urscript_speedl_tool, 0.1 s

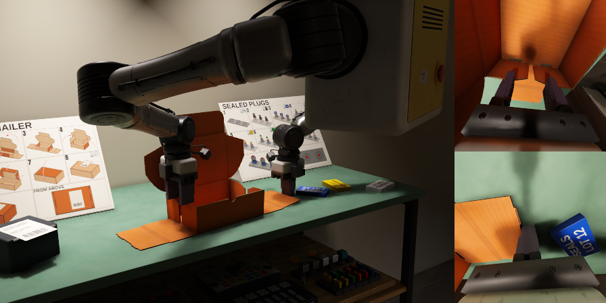R 178 426 1373, 0 100 0, 79 0 61, 0. L -130 359 1141, 0 100 0, 62 0 -78, 53. Base. Camera 442, 0 21 98, 100 2 0

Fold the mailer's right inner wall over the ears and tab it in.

speedl(in_tool([-0.001, -0.022, -0.030, 0.00, 0.00, 0.00]), a=5) # right
rq_move(254) # right
speedl(in_tool([0.000, 0.000, 0.000, 0.00, 0.00, 0.00]), a=5) # left
rq_move(109) # left
set_base([0.000, 0.000, 0.00])
